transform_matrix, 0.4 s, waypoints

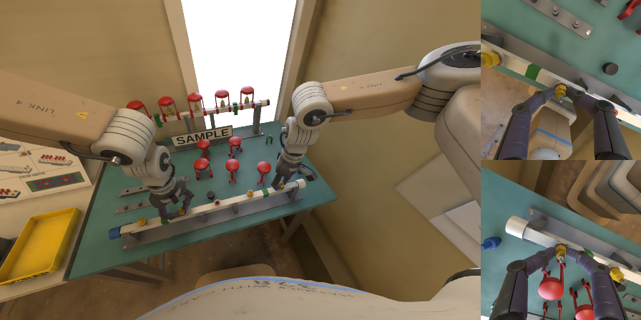R 379 -201 106, 0 0 -100, -50 87 0, 12, tips 0 -15 145, 0 14 146. L 333 141 106, 0 0 -100, 60 -80 0, 12, tips 0 15 145, 0 -14 146. Base. Camera 97 -12 586, 65 -10 -75, -15 -99 0
right matrix: -0.865 -0.501 -0.004 0.379 -0.501 0.865 0.002 -0.201 0.002 0.004 -1.000 0.106; gripper: 0.012; thumb: 0.000 -0.015 0.145; index: 0.000 0.014 0.146
left matrix: 0.798 0.603 0.000 0.333 0.603 -0.798 0.003 0.141 0.002 -0.003 -1.000 0.106; gripper: 0.012; thumb: 0.000 0.015 0.145; index: 0.000 -0.014 0.146
base: 0.000 0.000 0.000

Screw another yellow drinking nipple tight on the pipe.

right matrix: -0.999 0.040 -0.003 0.380 0.040 0.999 0.004 -0.201 0.003 0.004 -1.000 0.106; gripper: 0.000; thumb: 0.000 0.004 0.136; index: 0.000 -0.015 0.130
left matrix: 0.974 -0.226 0.001 0.333 -0.226 -0.974 0.004 0.141 0.000 -0.004 -1.000 0.106; gripper: 0.000; thumb: 0.000 -0.005 0.136; index: 0.000 0.016 0.131
